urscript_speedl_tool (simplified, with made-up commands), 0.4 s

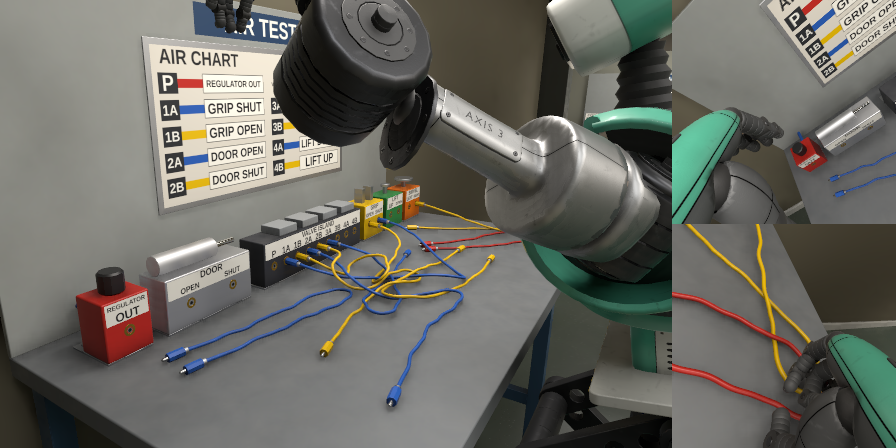R 550 388 1289, -12 99 -3, -25 0 97, 7, tips 18 31 106, 18 63 107, 6 43 74, -10 40 65, -21 39 59. L -81 -83 655, 0 100 0, 83 0 -56, 96, tips 15 12 123, 21 -106 124, 4 -106 125, -13 -107 122, -28 -104 102. Base. Camera 404, 0 27 96, 100 0 0

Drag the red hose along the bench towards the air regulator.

right: speedl(in_tool([0.006, 0.001, 0.052, 0.00, -0.15, -0.01]), a=5)
right: rq_move(247)
right: set_thumb([-0.002, -0.006, 0.005])
right: set_index([-0.001, 0.005, 0.006])
right: set_middle([0.000, 0.000, 0.005])
right: set_ring([0.000, 0.000, 0.005])
right: set_little([0.002, 0.000, 0.001])
left: speedl(in_tool([0.000, 0.000, 0.000, 0.00, 0.00, 0.00]), a=5)
left: rq_move(0)
left: set_thumb([0.000, 0.000, 0.000])
left: set_index([0.000, 0.000, 0.000])
left: set_middle([0.000, 0.000, 0.000])
left: set_ring([0.000, 0.000, 0.000])
left: set_little([0.000, 0.000, 0.000])
set_base([0.000, 0.000, 0.000])
